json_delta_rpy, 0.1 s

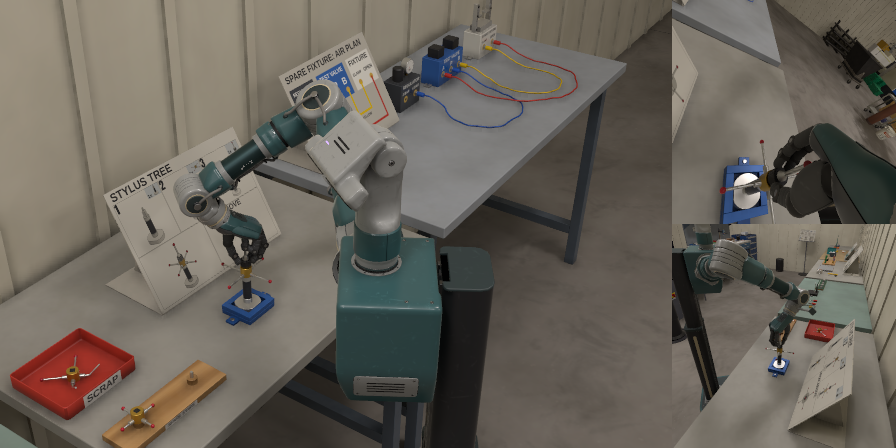R 334 -460 145, -2 -1 -100, -90 -44 2, 16, tips 14 31 124, 24 62 125, 6 63 125, -10 43 56, -22 42 51. Base. Camera 73 1217 1314, 3 -84 -54, -100 -4 1

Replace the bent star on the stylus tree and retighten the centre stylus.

{"arm": {"position": {"x": -0.2, "y": 0.0, "z": -0.7}, "rotation": {"roll": 0.0, "pitch": -0.5, "yaw": -7.7}, "grip": 0.02}}
